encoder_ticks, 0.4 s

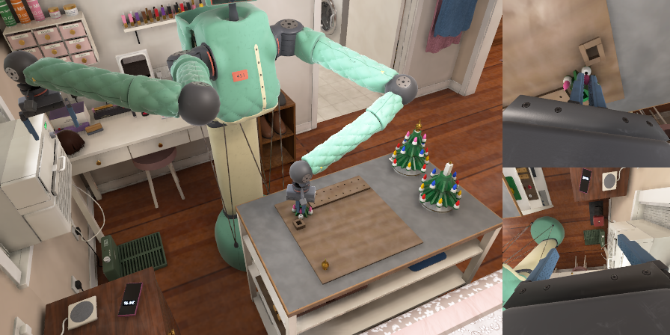R joints 103 10 68 119 69 101 47, 290 -753 1393, 0 0 -100, 0 -100 0, 110. L joints 80 25 -113 112 70 -69 52, 583 -31 864, 0 0 -100, -66 -75 0, 10. Torso joints 818. Base. Camera 1425 -605 1977, -70 31 -65, 47 88 -9
3221,2157,2821,3396,2836,3196,2588,110,2957,2327,766,3327,2840,1260,2640,10,818,0,0,2048

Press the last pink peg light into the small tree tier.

3221,2157,2821,3396,2836,3196,2588,110,2943,2324,762,3315,2826,1266,2638,0,818,0,0,2048
